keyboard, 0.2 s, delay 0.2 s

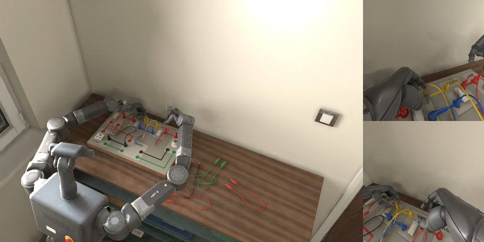R -60 1374 1276, -62 77 19, 29 0 96, 12, tips 15 28 124, 16 66 126, 6 43 74, -10 40 66, -21 39 59. L -198 1449 1357, 55 78 -30, -50 2 -87, 8, tips 15 -31 124, 15 -63 125, 7 -43 74, -10 -40 66, -22 -39 59. Base. Camera 2364, 1 74 68, 100 -2 0

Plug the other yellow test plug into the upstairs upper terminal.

R> x1 L> x7 thumb 0 -2 0 index 1 3 0
